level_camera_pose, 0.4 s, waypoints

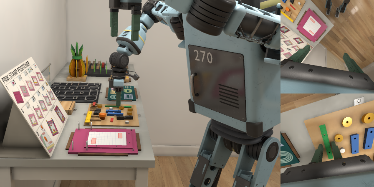R -88 478 1658, 0 100 0, 4 0 -100, 28. L -45 97 1072, 0 100 0, 55 0 -84, 110. Base. Camera 1325, 1 25 97, 100 -4 0
R478619665500600500504500400028 L489524518500600500555500416110 B500500500

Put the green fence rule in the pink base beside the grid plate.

R478621665500600500504500400028
